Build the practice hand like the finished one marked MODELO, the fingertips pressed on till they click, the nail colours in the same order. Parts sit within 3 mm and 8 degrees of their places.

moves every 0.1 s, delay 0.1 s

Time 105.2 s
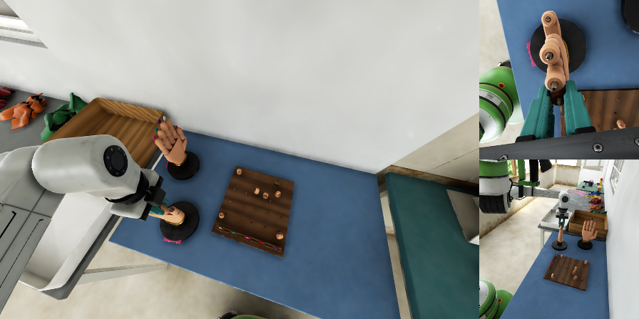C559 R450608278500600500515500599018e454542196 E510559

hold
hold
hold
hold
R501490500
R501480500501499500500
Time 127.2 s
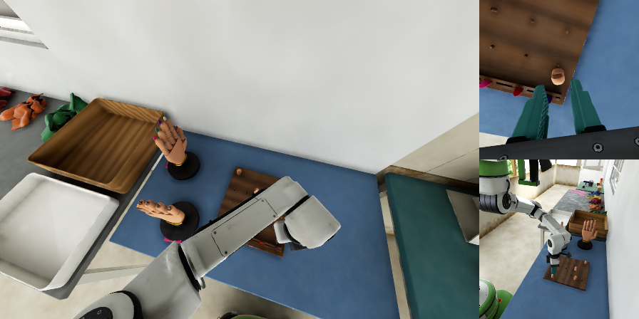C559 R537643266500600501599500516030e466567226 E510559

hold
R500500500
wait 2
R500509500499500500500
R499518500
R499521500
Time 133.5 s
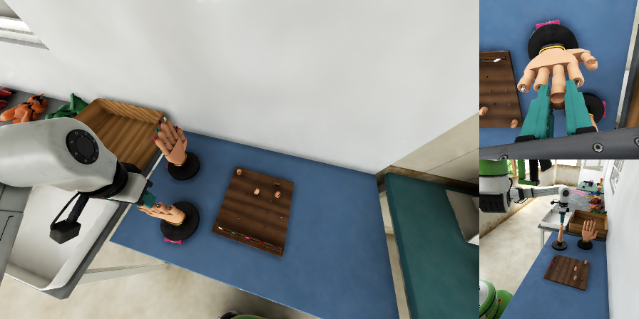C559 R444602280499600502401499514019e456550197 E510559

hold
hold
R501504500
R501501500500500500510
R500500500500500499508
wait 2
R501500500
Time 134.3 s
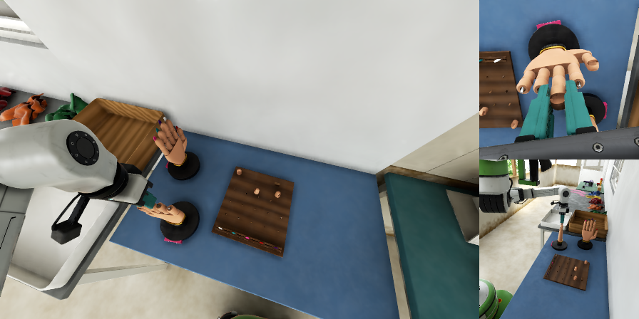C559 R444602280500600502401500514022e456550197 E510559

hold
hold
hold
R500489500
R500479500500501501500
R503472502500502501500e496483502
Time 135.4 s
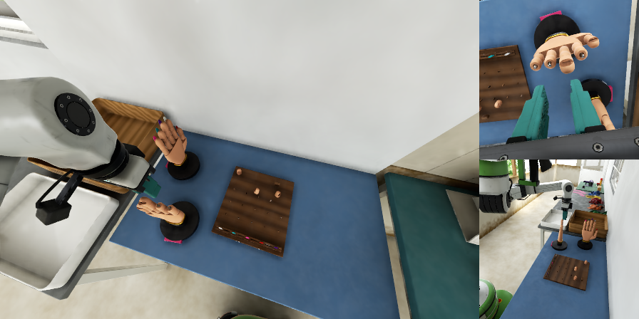C559 R451591285500600502404499527030e454543202 E510559

R538523531500521500500
R537524531500521500500
R537524531500521500500e509508533
R537523531500520500500e511508534
R537524530500520500500e513509534
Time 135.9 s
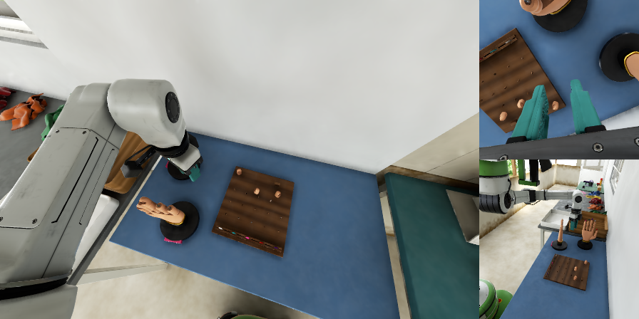C559 R472604303500600501423500564030e459550223 E510559

R537525530500520500500e515510534
R536526529500520500500e516509533
R535528529501519500500
R533532527501518500500
R530534525500517500500
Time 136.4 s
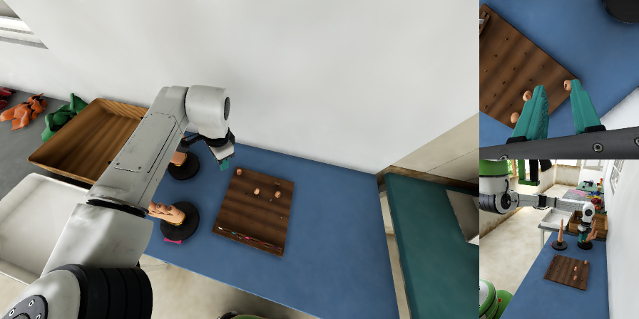C559 R489617318500600500448500585030e466554238 E510559

R525538520500514500500
R520541516501511500500
R513539510501507500500
R506533505e512513508
R502524502500501501500
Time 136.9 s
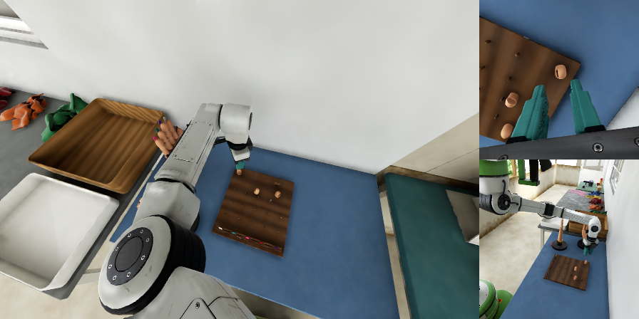C559 R501637328501600500469500595030e477563250 E510559

R501517500
R500508500
hold
hold
hold
hold
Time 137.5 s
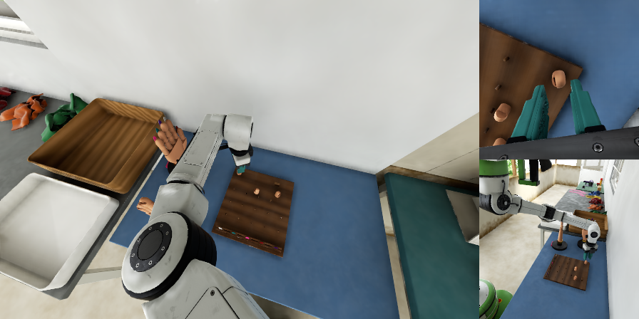C559 R502645328500600500470500595030e480566251 E510559

R500509499
R500518499500501499500
R500522499
R500520500
R500518500
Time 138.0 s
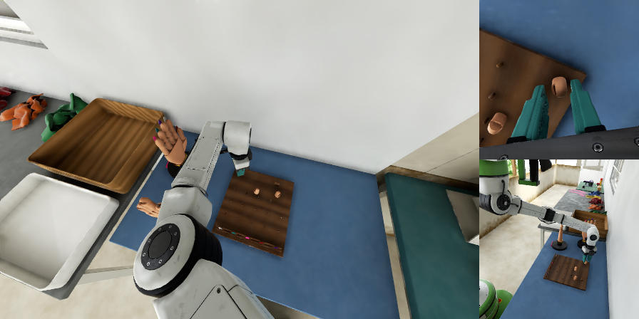C559 R501652328501600500471500596030e481569251 E510559

R500515500
R500508500
hold
hold
R500499500500500500480
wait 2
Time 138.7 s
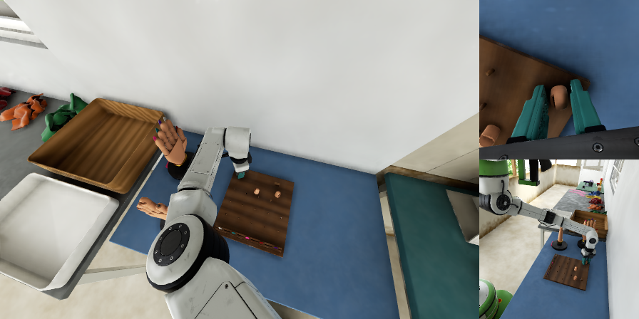C559 R501657328501600500471500596030e484572251 E510559

hold
hold
hold
hold
hold
R500489500
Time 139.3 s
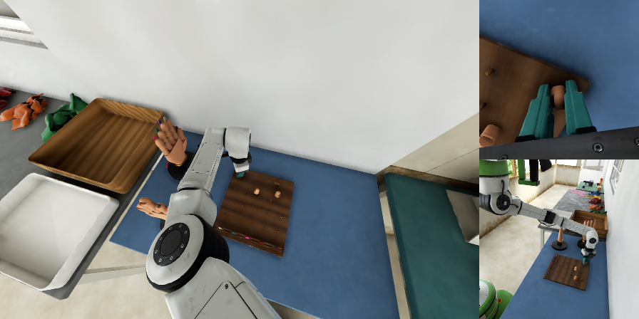C559 R501657328501600500471500596019e484572251 E510559

R500476499e489487498
R498461498501501500500
R495452497
R490447493500502500500
R485447489499503500500
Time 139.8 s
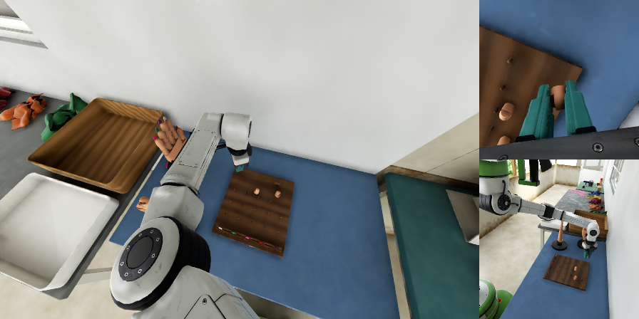C559 R499637326500600501473499596019e475563248 E510559

R479450485499504500500e478473484
R475454481499505500500e478473481
R470458478500506500500e478477475
R467462475500506500500e479480471
R464467473500507500500e480481468
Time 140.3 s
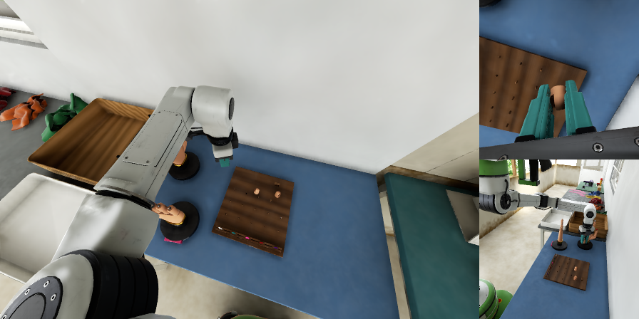C559 R486613316500600501482499598019e464551236 E510559

R462471472499507500500
R460474471499508500500
R459476470500508500500
R458477469500508500500
R458479469499508500500
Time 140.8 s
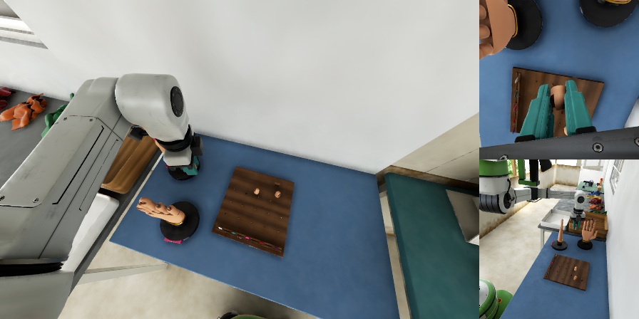C559 R465599300500600501496499600019e456543218 E510559

R458479470500508500500e492484468
R458480469500508500500
R458483469500508500500
R461490471500508500500
R470502478500506500500
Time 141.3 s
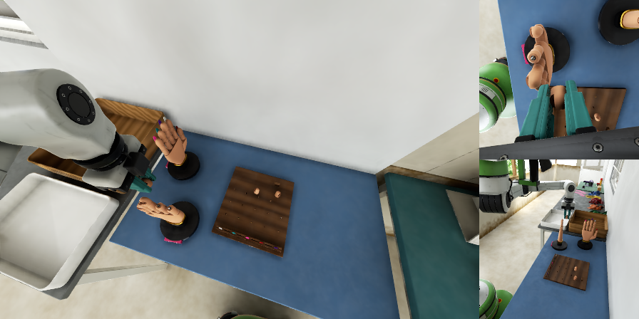C559 R443590284501600501511499599019e453537202 E510559

R480512485499504500500
R490517493
R496515497
R500509500
R501503500
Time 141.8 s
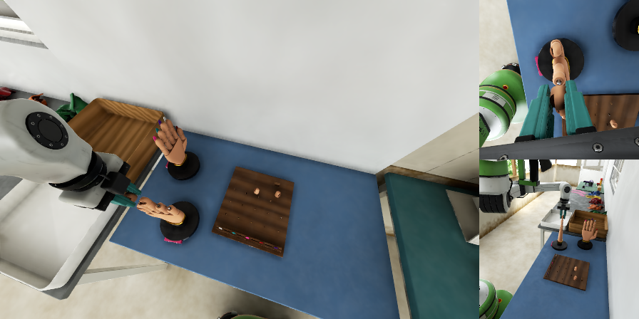C559 R437597280501600500515500599019e454540200 E510559

hold
hold
hold
R500506500
R501512500e501505498
R501514500e501505499
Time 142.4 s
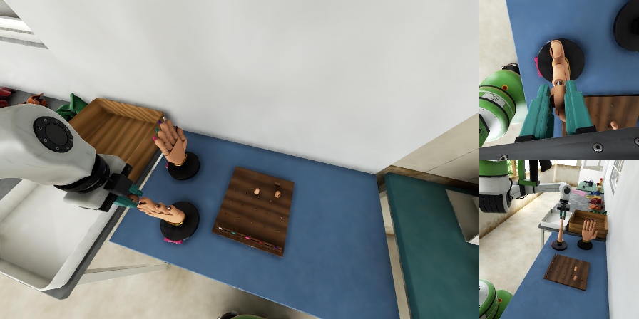C559 R438600280501600500514500599019e454541199 E510559

R501511500e501504499
R500510500
R500509500
R501511500500500499500
R501513500
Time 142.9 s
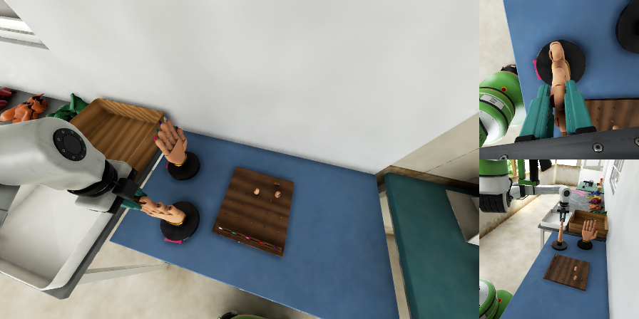C559 R437603281501600500514499599019e454543200 E510559

hold
R502509499
R502508499
hold
hold
R502504500
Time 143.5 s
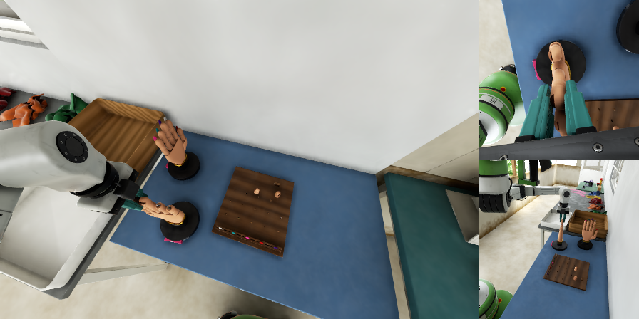C559 R437605281501600500514499599019e454544200 E510559

R502501500500500500510
R501500500500500500508
hold
hold
hold
hold
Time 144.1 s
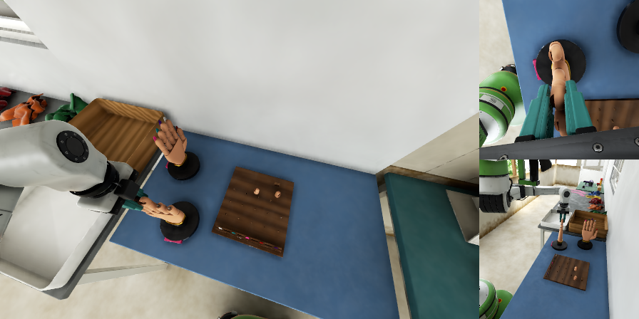C559 R438604280501600500514500599019e454544200 E510559

hold
hold
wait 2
R500488500
R501476500
R506466501500499500500e497480499
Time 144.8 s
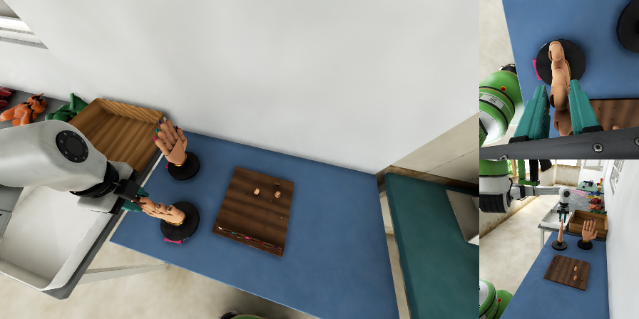C559 R438603280501600500514500599027e454543199 E510559

R514466502500497500503
R530478507500493500500
R545496510500489500500
R553511512500487500500e502511510
R553519511500487500500e502512511
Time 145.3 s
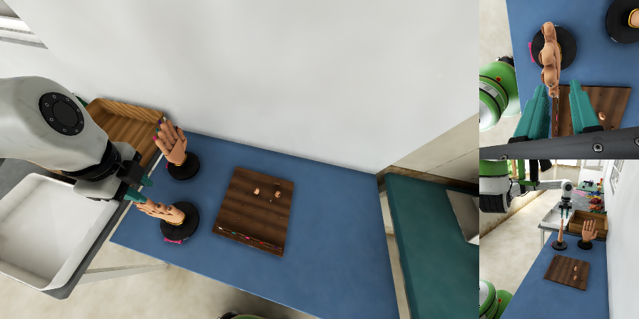C559 R449591283501600501505499600030e453538201 E510559

R552523511500487500500
R551524511500487500500
R551524511500487500500
R551525511500487499500
R551525511500488499500
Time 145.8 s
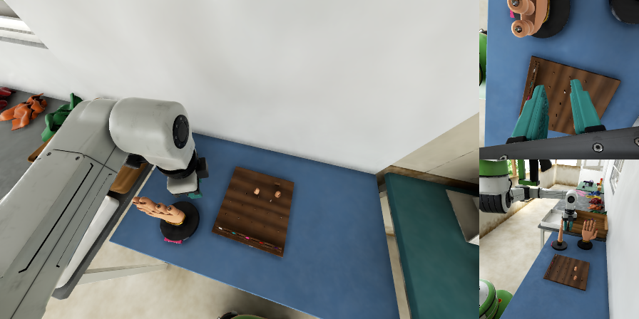C559 R479604290500600501479499598030e456549212 E510559

R551525511500488500500e510518527
R551524511500487500500
R551524511500487500500
R551525511500487500500
R551525511500487500500
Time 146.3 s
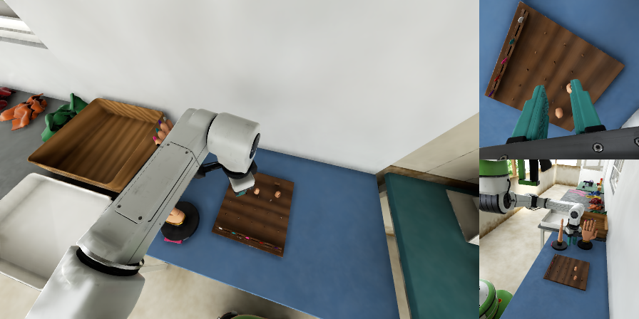C559 R506617296500600501457499590030e464560227 E510559

R551525511500488500500
R550526511500488500500
R548528510500488500500e527521529
R544530509500489500500
R533532507500492500500
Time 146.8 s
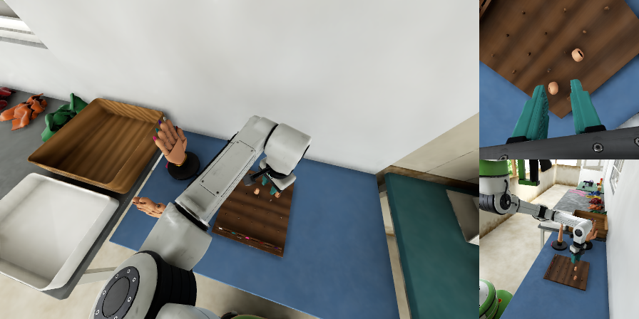C559 R530630301499600500440500580030e474570240 E510559

R521532505500495500500
R510525502
R504518500501499500500
R500509500
hold
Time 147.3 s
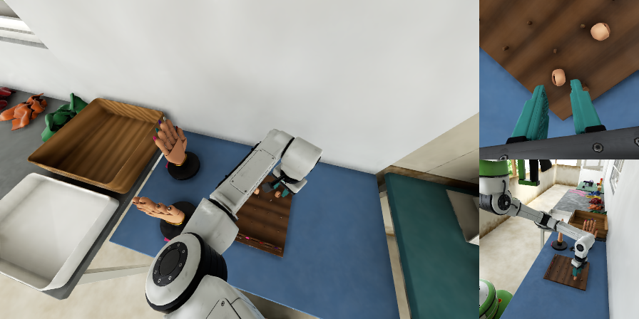C559 R540645303499600500433499574030e483578244 E510559

hold
hold
hold
R500509500500498499500
R500518499499497499500
R500522499
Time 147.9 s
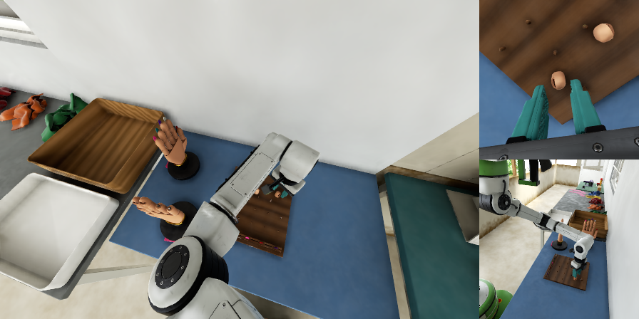C559 R540648304500600500431500573030e484580243 E510559

R500520499500499500500
R500517500
R500514500
R500508500
R500503500
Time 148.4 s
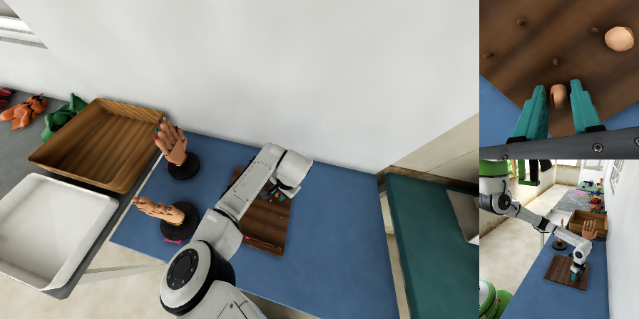C559 R540657303500600500431500572030e486583242 E510559

hold
R500500499500500500480
R500499499
R500499500e498497502
hold
hold
